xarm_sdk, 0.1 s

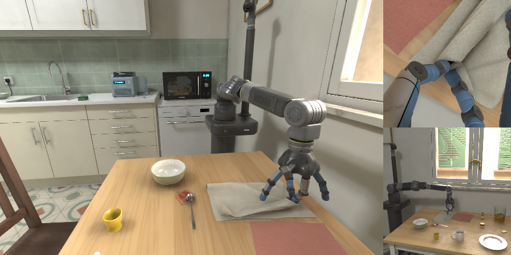R 720 16 38, 8 0 -100, -99 13 -8, 0, tips 0 -6 147, 91 0 145, -2 8 147, -90 0 145. Camera 1134 -324 401, -95 9 -30, 10 99 -2
arm.set_servo_cartesian([719.7, 15.7, 38.0, -175.6, 0.3, -97.3])
arm.set_gripper_position(0)
arm.move_thumb(0.0, -6.2, 147.1)
arm.move_index(90.7, 0.0, 145.1)
arm.move_middle(-2.1, 8.4, 147.2)
arm.move_ring(-90.0, 0.0, 144.8)

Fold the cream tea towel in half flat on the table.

arm.set_servo_cartesian([719.9, 15.9, 38.2, -175.6, 0.3, -97.4])
arm.move_thumb(0.0, -3.3, 143.1)
arm.move_index(101.7, 0.0, 139.1)
arm.move_middle(-0.1, -0.6, 141.2)
arm.move_ring(-101.0, 0.0, 138.8)
